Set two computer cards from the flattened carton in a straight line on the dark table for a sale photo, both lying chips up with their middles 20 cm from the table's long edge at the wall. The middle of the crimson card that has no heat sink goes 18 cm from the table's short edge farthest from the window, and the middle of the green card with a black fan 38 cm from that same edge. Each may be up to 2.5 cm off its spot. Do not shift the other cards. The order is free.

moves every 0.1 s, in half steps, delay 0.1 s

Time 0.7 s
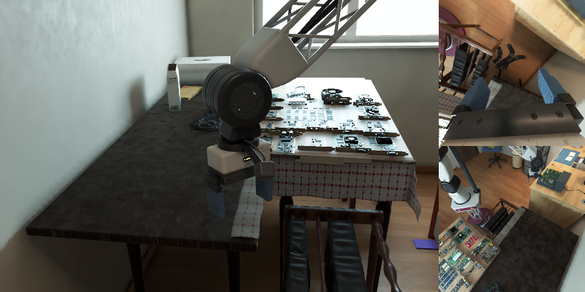C523 R510599406502600495414499448089e630463457

R502500505
Re510514503
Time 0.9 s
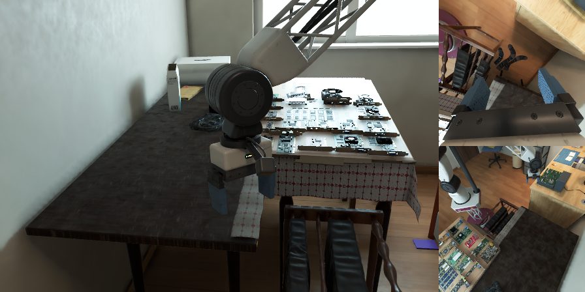C523 R511599409503600493413499450089e631463459

hold
Re511516504
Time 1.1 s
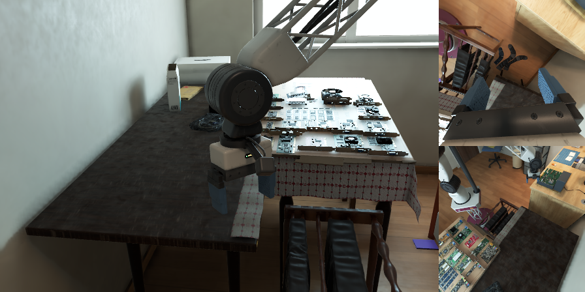C523 R511599409503600493413499450089e632464459

Re511520504
R501500503500502500496
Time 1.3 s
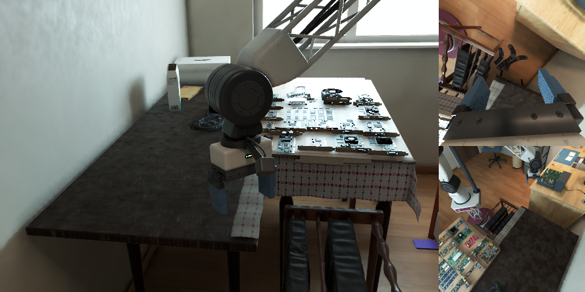C523 R511599409503600493413500450089e633466459

R511504525496506500500e515504518
R520508550490512497500e525500533
